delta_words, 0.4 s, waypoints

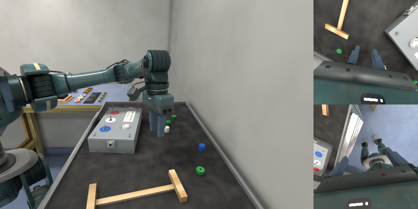R -386 156 313, 0 100 0, -71 0 -70, 110. L 9 262 447, 3 100 -6, -51 7 86, 36. Base. Camera 1457, 1 37 93, 100 -3 0

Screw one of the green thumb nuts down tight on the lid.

R right 0 tipaway 0 L right 106 down 4 near 50 tipaway 1 ccw 28 tipright 1 B500500500
